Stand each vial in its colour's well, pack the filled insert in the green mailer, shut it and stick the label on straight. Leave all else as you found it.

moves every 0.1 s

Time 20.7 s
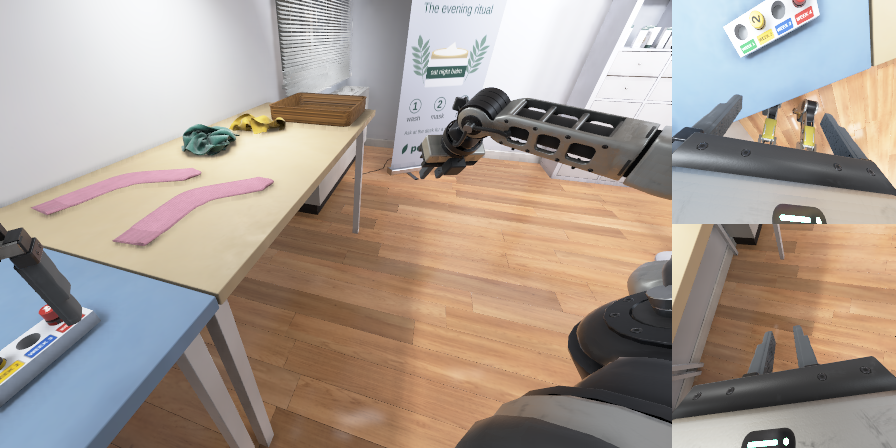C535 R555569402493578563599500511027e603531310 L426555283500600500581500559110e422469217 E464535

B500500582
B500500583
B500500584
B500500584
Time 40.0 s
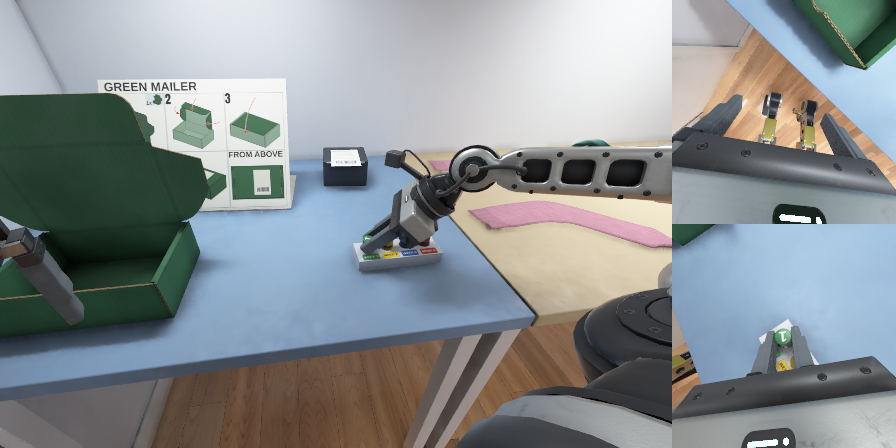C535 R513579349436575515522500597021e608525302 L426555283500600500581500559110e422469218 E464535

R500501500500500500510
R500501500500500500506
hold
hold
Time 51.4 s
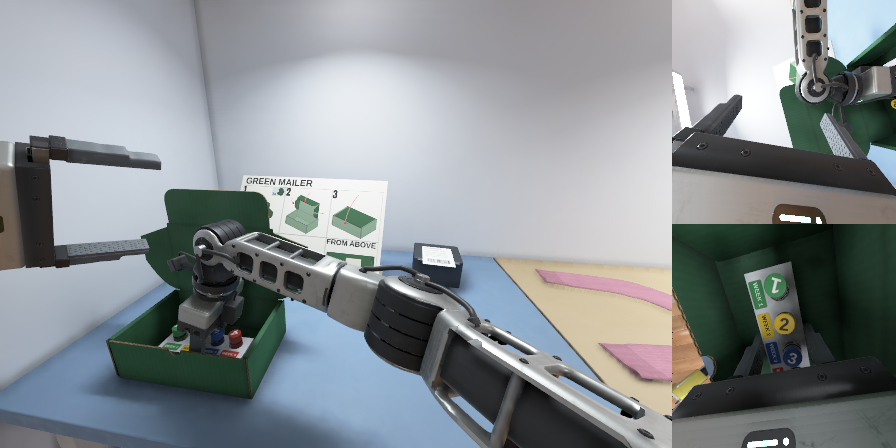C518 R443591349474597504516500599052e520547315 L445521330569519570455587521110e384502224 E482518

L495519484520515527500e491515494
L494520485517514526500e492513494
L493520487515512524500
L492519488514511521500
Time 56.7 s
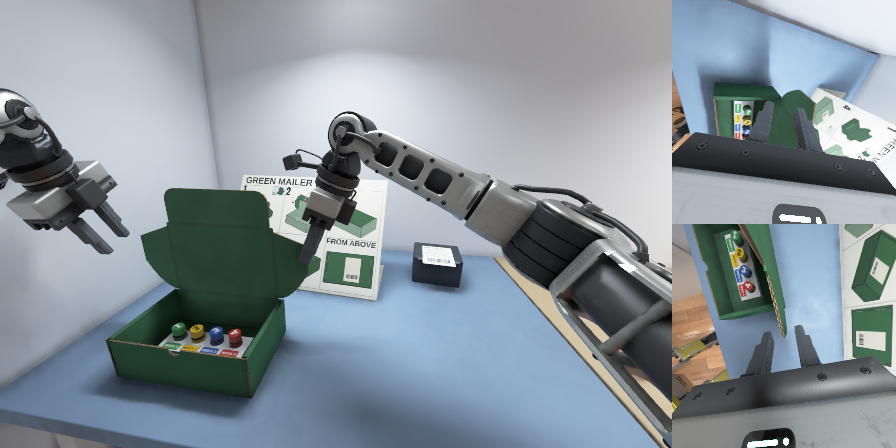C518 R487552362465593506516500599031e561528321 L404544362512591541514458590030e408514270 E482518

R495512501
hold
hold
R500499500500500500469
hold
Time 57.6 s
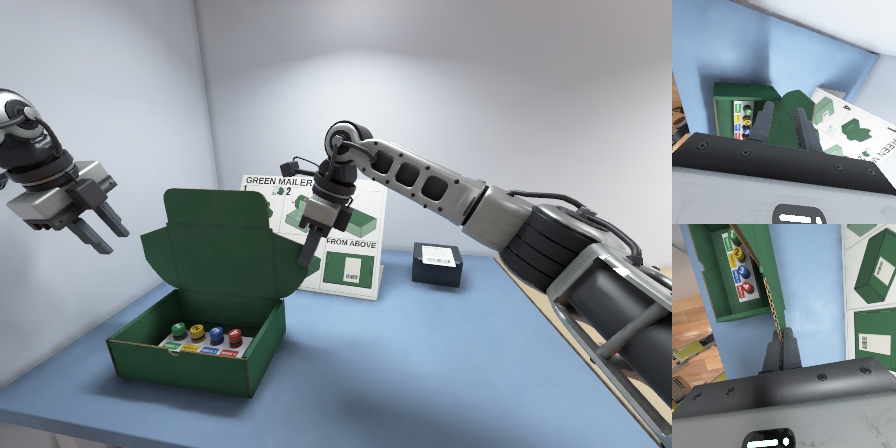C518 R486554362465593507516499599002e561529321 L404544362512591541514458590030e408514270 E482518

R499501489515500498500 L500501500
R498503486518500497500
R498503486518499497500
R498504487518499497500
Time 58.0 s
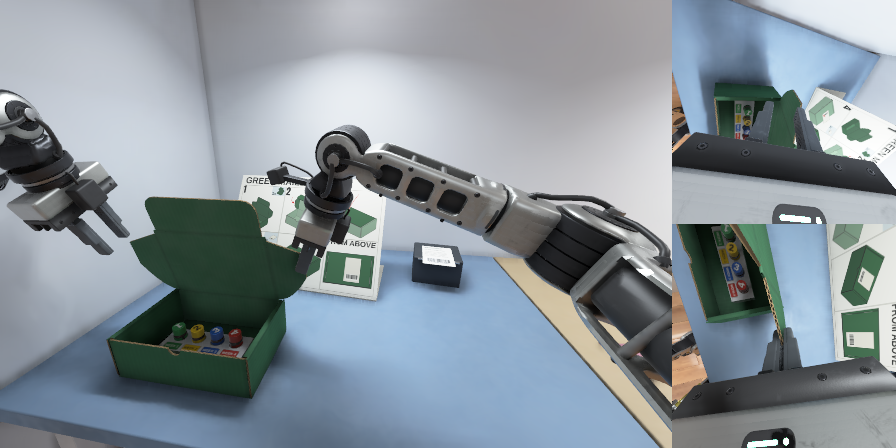C518 R485554358468591527516477596002e567529320 L404544362512591541514458590030e407514270 E482518

R498505488517499497500 L501501501
R498503492511499498500 L501507504
L502515507
L502518508
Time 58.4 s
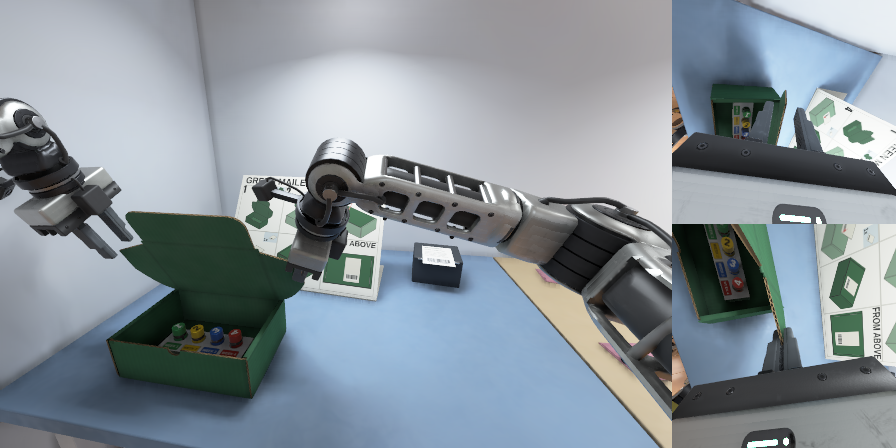C518 R484556354471585545514457589002e569528319 L404547363512591541514458590030e408516272 E482518

L502516507
L501510504
hold
hold
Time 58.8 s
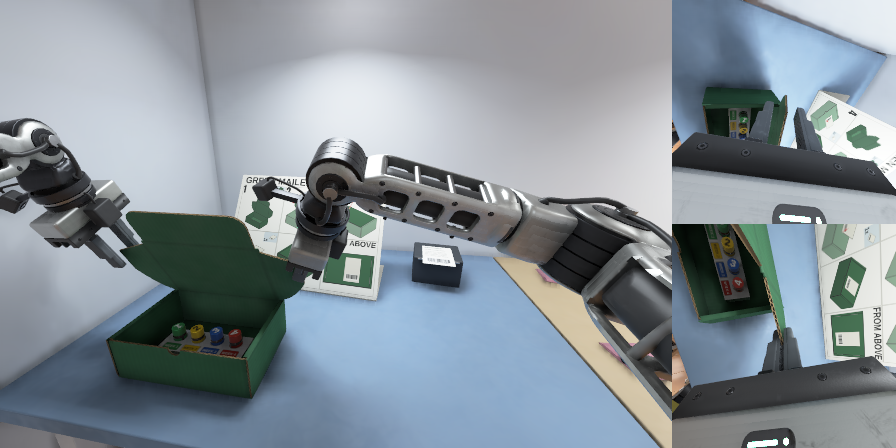C518 R485556354471585544514458590002e569528319 L405552365512591541514458590030e409518273 E482518

L500500500500500500470
hold
hold
hold
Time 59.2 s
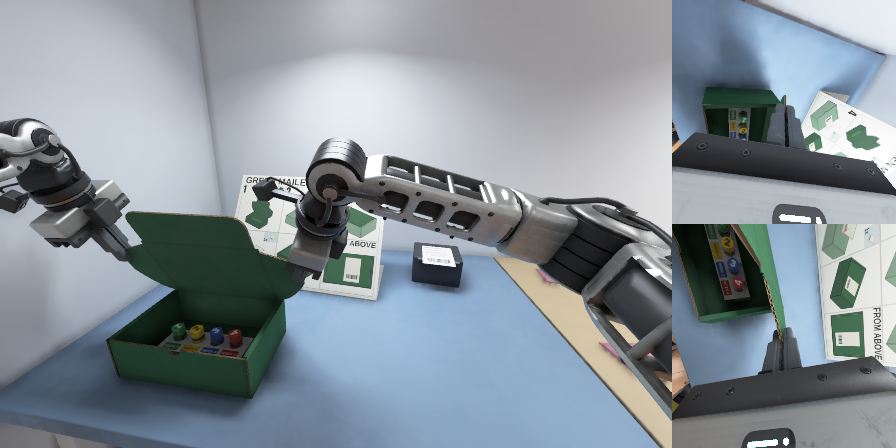C518 R484556354471585544514458590002e569528319 L405552365512591541514458590002e409518273 E482518

hold
hold
R499502499500505503500 L500501497499494497500
R499503499499511506500 L500502494498487495500
R498503499499513507500 L500502493497484494500
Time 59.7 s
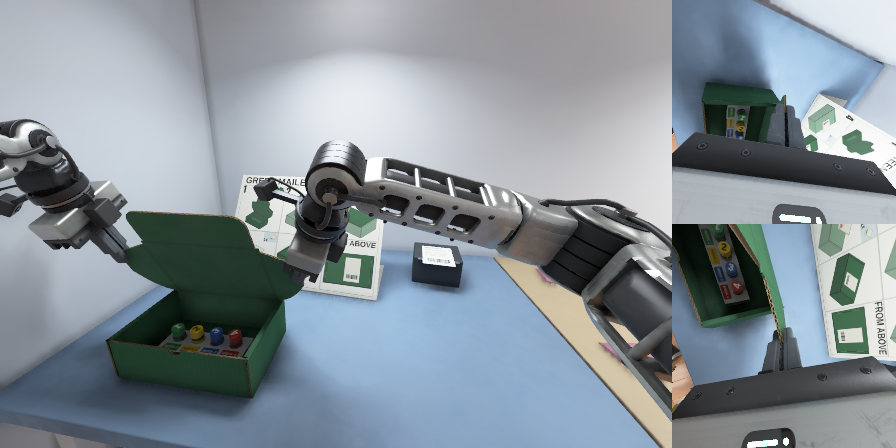C518 R484556353471584546523459588002e569529319 L405553364511591540504459591002e407518272 E482518

R498503499499513507500 L500502494497483493500
R497503499499513507500 L501502494497483493500
R496503499499512507500 L501502493497483494500
R496503500499512507500 L502502493498483494500e493491493
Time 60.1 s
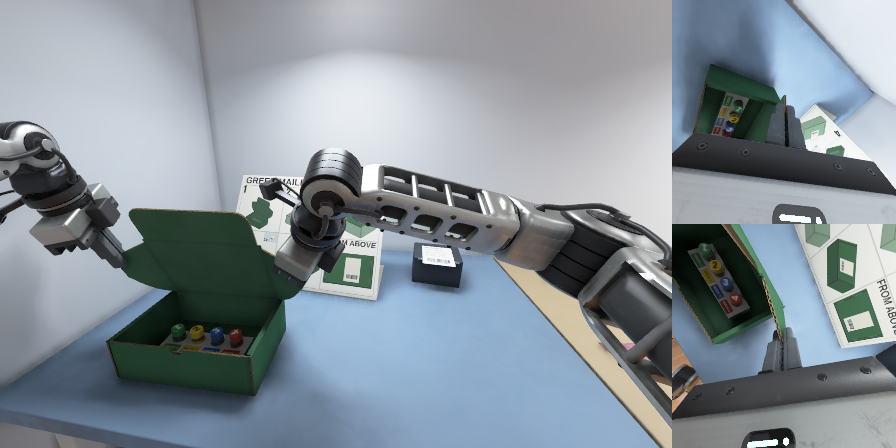C518 R483557352472582550543464583002e568530320 L405553361509592539477464590002e404516269 E482518

R495503500499513507500 L502502494498482494500e494492492
R495503499499513506500 L503501494497483494500
R495503499499513506500 L503501494497483494500
R494503500499513506500 L504501494498483495500
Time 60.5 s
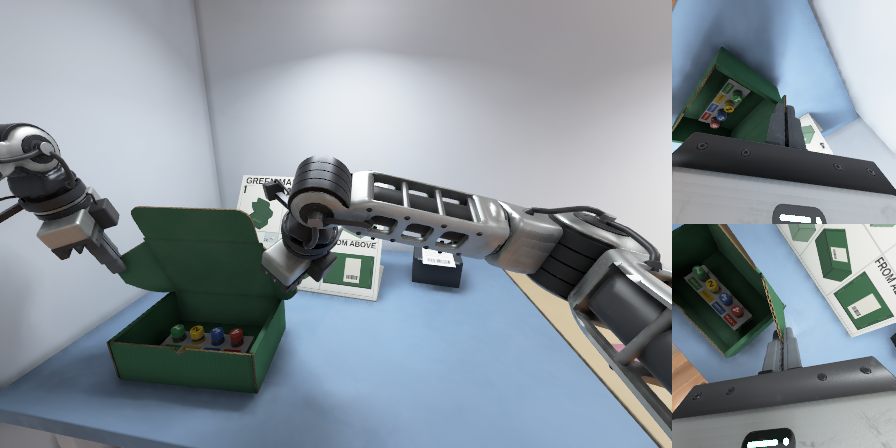C518 R482558352475580554561470573002e566531320 L406554358508592537451471582002e402514266 E482518

R494503500498513506500 L504501494498483495500
R494502501498513505500 L505501495498483494500
R493502501498513505500 L506500495498483494500
R493502501499513505500 L506500495498483495500
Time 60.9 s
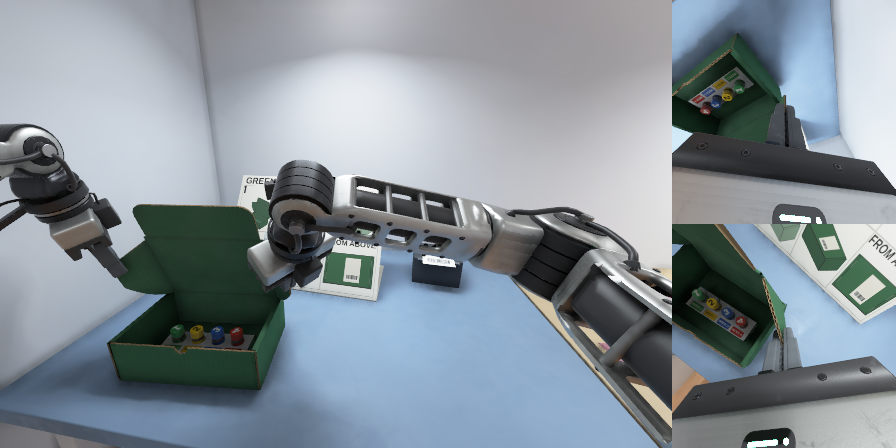C518 R479558352479580557577478560002e561531321 L408555355505593536430478568002e401512264 E482518

R493502500499513505500 L506500495499483495500
R493502501499513505500 L507500496499483495500
R492502501498513505500 L507500496499483495500
R493501501498513505500 L507500497499483495500
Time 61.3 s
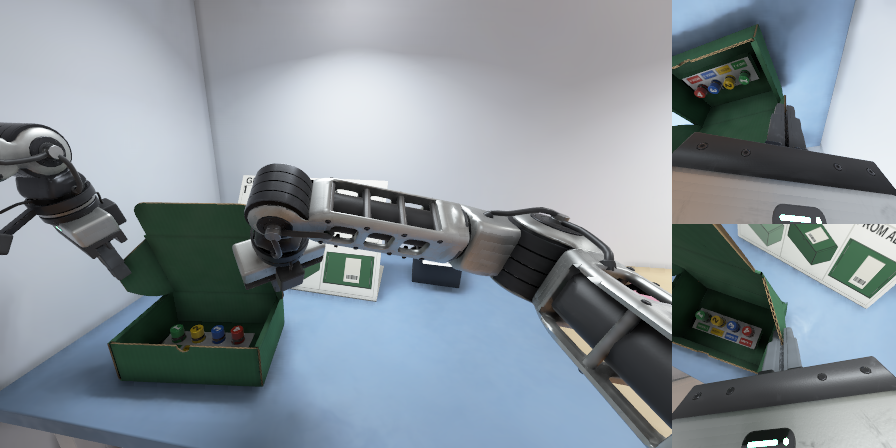C518 R477559352483579559587484546002e555531322 L410555354503594535415484550002e400510263 E482518

R492501501498513505500 L507500497499483495500
R492502502499512505500 L508500497500483495500
R493503503500511505500 L508501497501483495500
R493503502501511505500 L508501497502483495500
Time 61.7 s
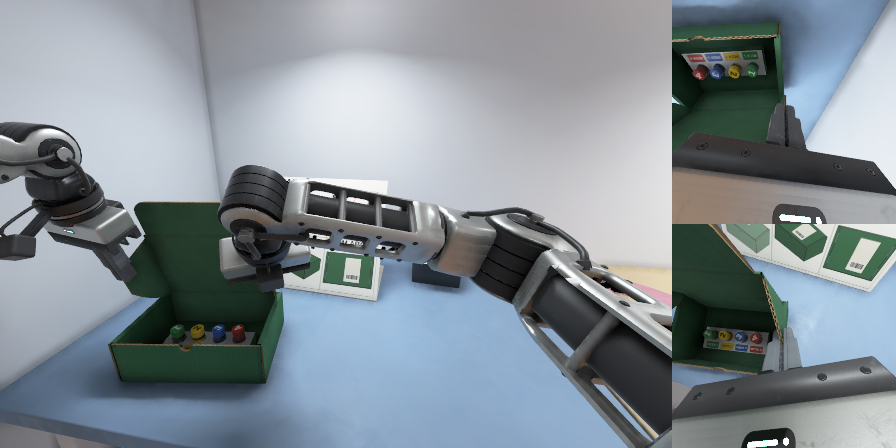C518 R474559352489579561596491528002e549532322 L413555352501594534404492526002e401508262 E482518

R492503503502510505500 L507502497503483495500e499491493
R492504503503509505500 L507503496504483496500
R493505502504508505500 L508503495505484496500
R494506502505507505500 L508505495507484496500
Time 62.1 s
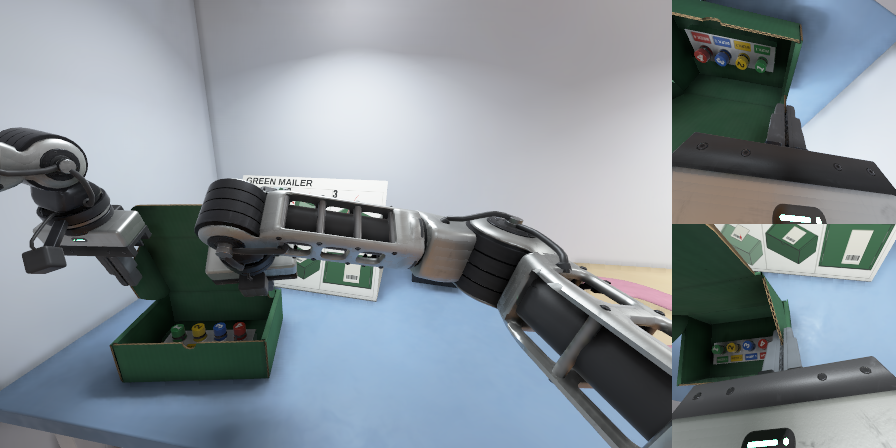C518 R470560354494575566599498511002e545533321 L417556350497592540400498497002e400504258 E482518

R494507502507506505500 L507507494509485496500
R496510502510502505500 L506509493511488498500e490496485
R498512502513499504500 L505511491513490500500e487501485
R500514502515497504500 L505514491515492501500e485506486
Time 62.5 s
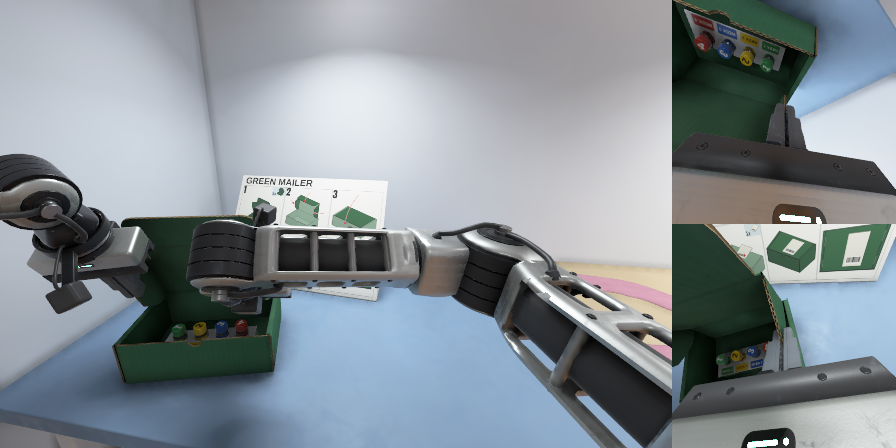C518 R469563354493565576600504506002e544536322 L419559347492585552402503480002e395503252 E482518

R500515502516496504500e509507501 L504515492515493501500e486509489
R501516502516496504500e508502501 L504516492515494502500e487513493
R501515503515495503500e506500500 L504515493514495503500e488517497
R501510502509497502500e503499500 L503510497509498502500
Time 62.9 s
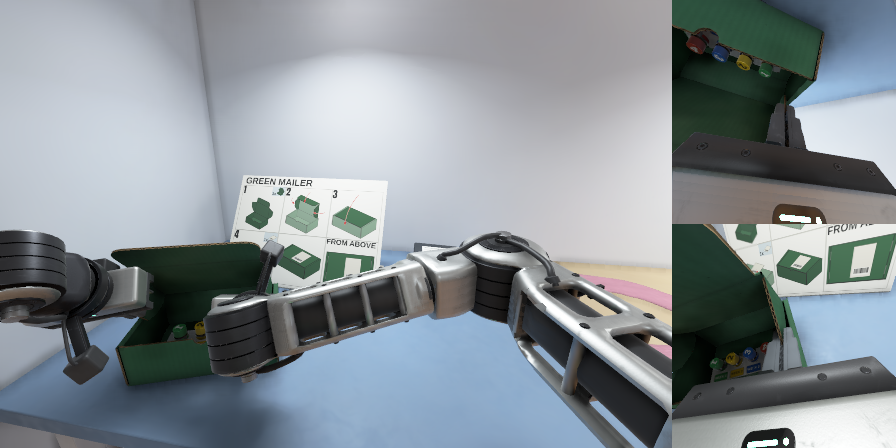C518 R469570355484541590599507514002e547538322 L421566343483567572405507471002e389509248 E482518

L501503500
R499502500499499500500 L500500501499500500500
hold
hold
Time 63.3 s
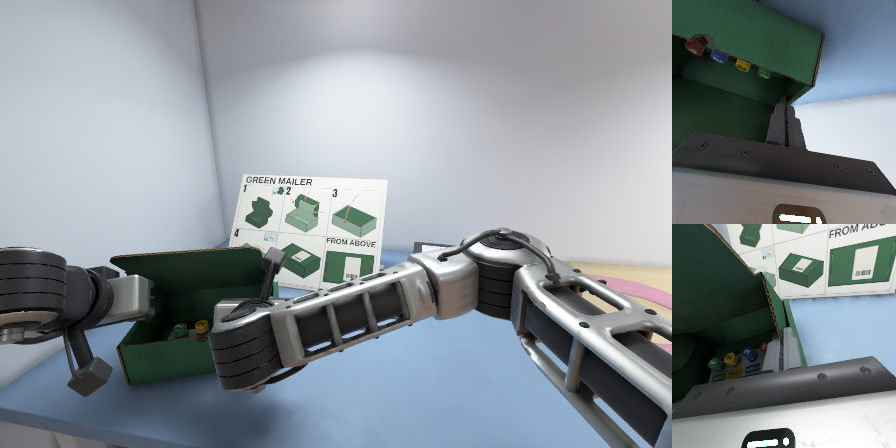C518 R469570356484539591599508515002e548536322 L422567343483565574405508471002e389509248 E482518

L500500501499500500520
hold
hold
hold
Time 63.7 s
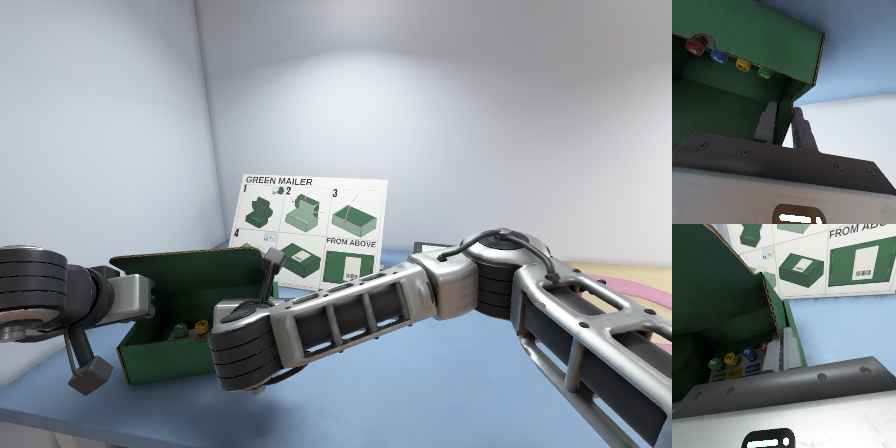C518 R469570356484538591599507515002e547536322 L422567343483566573405508471022e389509248 E482518

L500497498500500501540
L502484486500503502540
L504469474499507504514e492485473
L506460476498512504500e492484469
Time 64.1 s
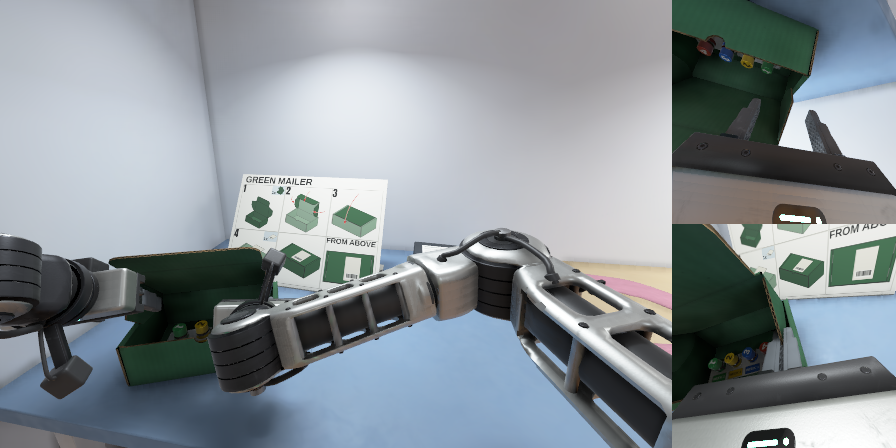C518 R469570356483538591599507515002e547537322 L423560337485565574403504476066e387506242 E482518

L507458485498517503500e494489471
R502502500499497498500 L507458490498519503500e494493474
R504502501500495495500 L507457491499519503500e496496480
R504502501500494494500 L508460494499519503500e497498487
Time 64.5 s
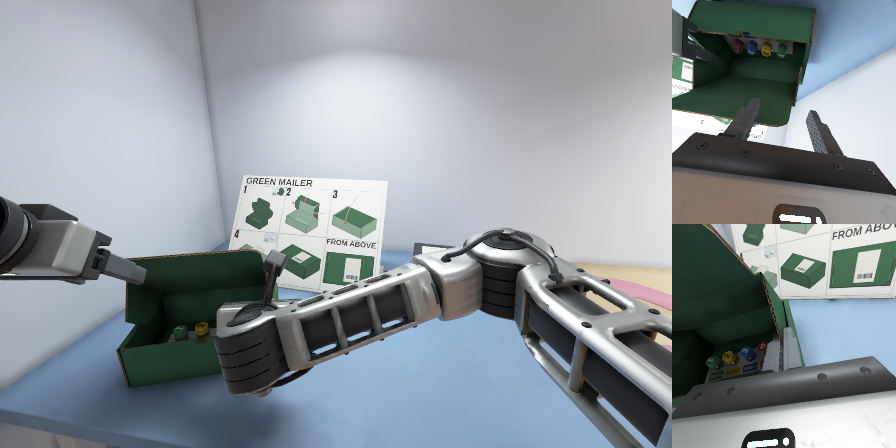C518 R470571356482538591598505518002e549536322 L425544332499567574400500499066e385503231 E482518

R504502501500495495500 L509465497498519503500
R502502500499497497500 L510472501498519503500
L511480504498519503500
L511487506498519502500
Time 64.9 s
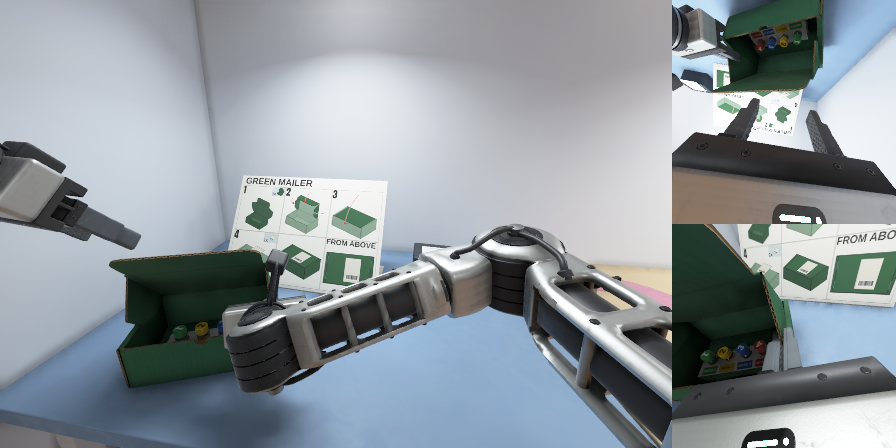C518 R471571356479538590597499523002e551535322 L430529331519569570405496530066e385503231 E482518

L510493507497519502500
L510497508497519502500
L510500509497519502500
L511502511497519502500
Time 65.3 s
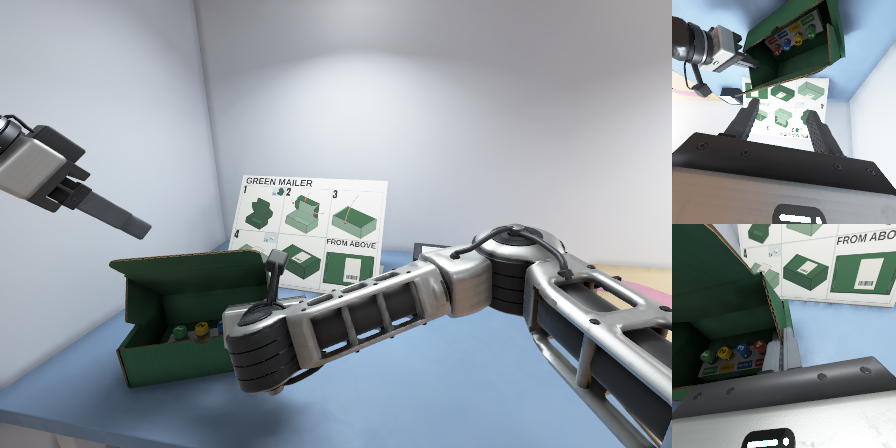C518 R471571356479538590597499523002e551535322 L435527335536573558418495556066e386506239 E482518

L511504512497519502500
L511506513497519502500
L511507514497519502500
L512508515497519501500
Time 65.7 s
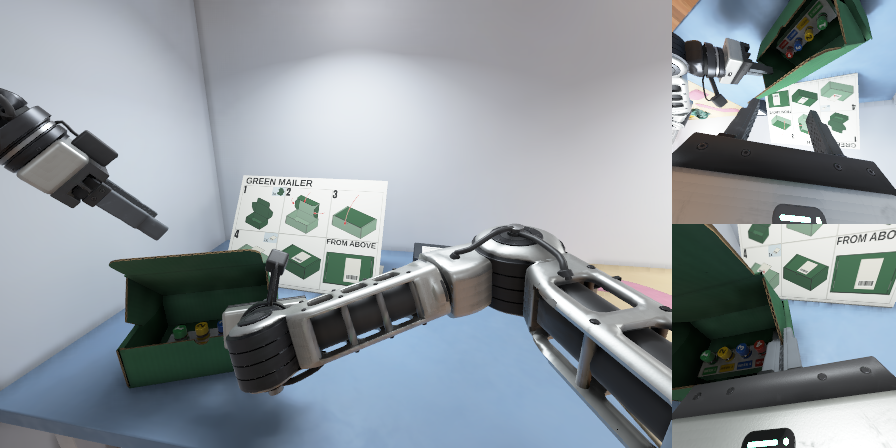C518 R471571356479538590597499523002e551535322 L440529340548577542437497578066e392509252 E482518

L512509515497519501500
L511509515497518502500
L511508515497518502500
L510507514498517502500
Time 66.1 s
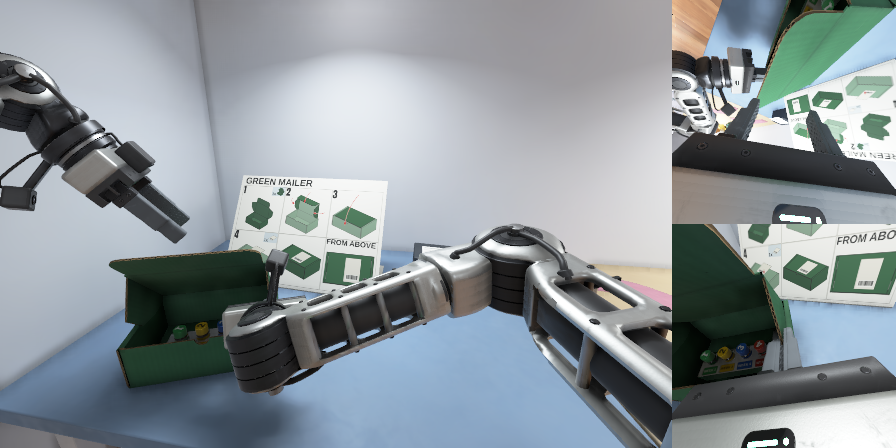C518 R471571356479538590597499523002e551535322 L445532347556579523462500592066e403512266 E482518

L509507513498516502500
L506505508498511501500
L503503504
hold
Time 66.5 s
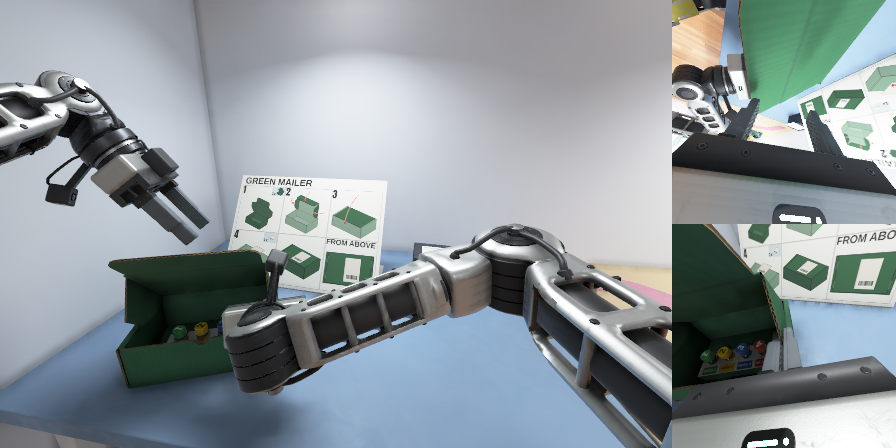C518 R471571356479538590597499523002e551535322 L447535350558581511478502597066e416514275 E482518

hold
L500520500497500500508
L500539499493500499493
L499546499492500498500
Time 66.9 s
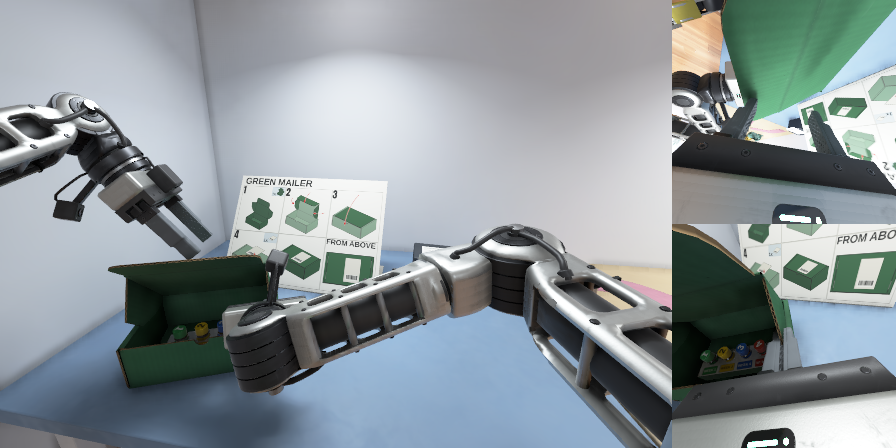C518 R471571356479538590597499523002e551535322 L447540350558581509478505597071e415518276 E482518

L499542500495500499500
R500499501 L498534503504500502500e481512493
L497523506512499504490e472503483
L498513504516500504500e471499481
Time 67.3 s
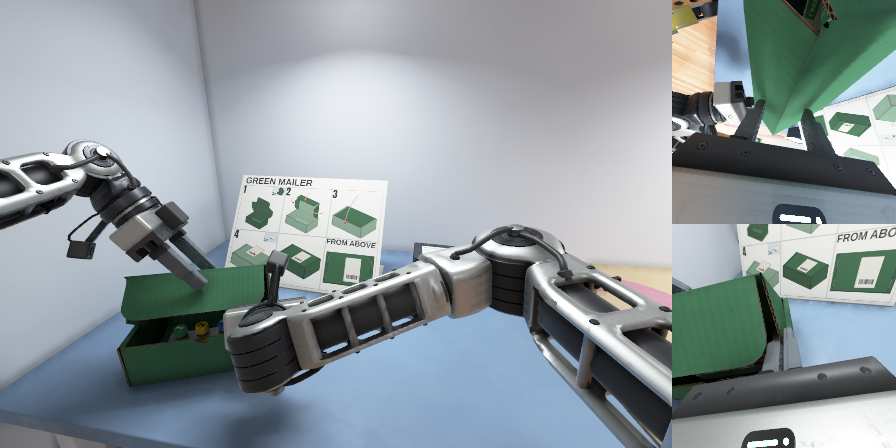C518 R471572356479539590597499523002e551535322 L448554350559580508478507597051e408522274 E482518

L498510504517500504490
R500498500500499500500 L498509505517500505500
L498509505516500505497
L498508506516500505500
